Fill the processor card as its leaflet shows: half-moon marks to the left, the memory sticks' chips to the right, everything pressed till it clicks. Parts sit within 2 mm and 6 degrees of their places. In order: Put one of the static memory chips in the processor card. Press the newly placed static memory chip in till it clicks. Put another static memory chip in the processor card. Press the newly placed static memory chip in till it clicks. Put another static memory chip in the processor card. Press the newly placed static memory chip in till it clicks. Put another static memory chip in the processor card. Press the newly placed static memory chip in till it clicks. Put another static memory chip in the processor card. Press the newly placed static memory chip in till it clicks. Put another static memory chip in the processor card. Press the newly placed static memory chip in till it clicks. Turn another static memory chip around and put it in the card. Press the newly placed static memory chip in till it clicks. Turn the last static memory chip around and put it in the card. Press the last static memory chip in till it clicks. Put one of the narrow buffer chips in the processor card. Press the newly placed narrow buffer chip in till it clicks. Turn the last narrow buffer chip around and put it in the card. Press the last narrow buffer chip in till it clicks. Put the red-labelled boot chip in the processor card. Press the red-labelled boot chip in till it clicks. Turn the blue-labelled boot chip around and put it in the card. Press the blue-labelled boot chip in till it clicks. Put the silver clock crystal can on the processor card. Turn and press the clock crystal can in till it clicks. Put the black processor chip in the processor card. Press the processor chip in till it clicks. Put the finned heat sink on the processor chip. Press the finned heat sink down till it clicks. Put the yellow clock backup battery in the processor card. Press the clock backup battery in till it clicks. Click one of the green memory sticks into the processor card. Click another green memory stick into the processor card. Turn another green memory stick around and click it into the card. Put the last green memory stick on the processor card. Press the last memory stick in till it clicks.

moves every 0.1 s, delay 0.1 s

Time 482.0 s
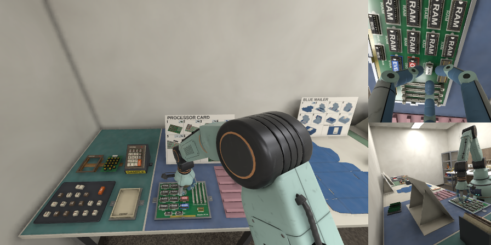C534 R501664341500600500535500594026t500479647i518510647m482511646e530541286

R499501501500476501500
R499500501500478500500
R499500501500484500500
R499500500500491500500
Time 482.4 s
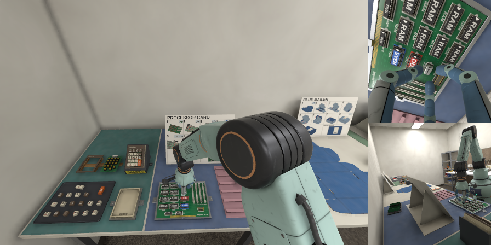C534 R500664342500600500504500600027t500478647i518511647m481511646e530541287

R500500500
hold
hold
R500500499t500506500i495497500m505497500
Rm504498500
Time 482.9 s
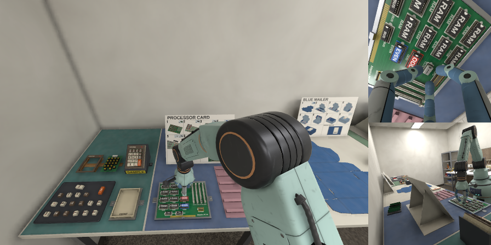C534 R500664342500600500496500600027t500478647i518511647m481511646e530541287

R500500499t500506500m504497500
Rt500506500i495497500m504497500
Rt500506500i495497500m504497500
Rt500506500i495497500m505498500
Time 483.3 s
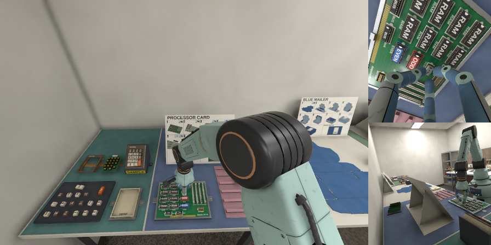C534 R500664342500600500496500600014t500486647i513508647m486508647e530541286

Rt500506500i495497500m505498500
Rt500506500i495497500m505498500
Ri495497500m505497500
R500501500t500503499m505497499
